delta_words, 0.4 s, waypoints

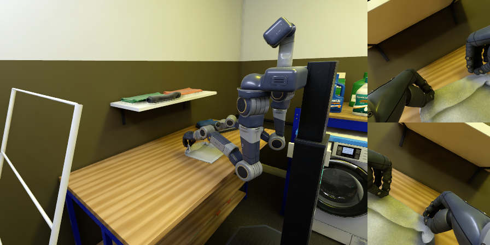R 122 489 1293, -43 90 7, -71 -38 59, 0, tips 14 40 122, 21 51 126, 3 50 125, -12 51 122, -28 53 109. L 28 490 1187, -13 90 42, 69 38 -62, 0, tips 15 -41 125, 21 -48 125, 4 -54 127, -13 -47 121, -27 -48 109. Base. Camera 1354, -1 28 96, 100 3 0

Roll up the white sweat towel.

R right 1 up 1 tipleft 1t503518492i498488494m501495497r500500500l500500500 L right 1 near 1 tipaway 1t504469485i499515493m501512494r500500500l500500500
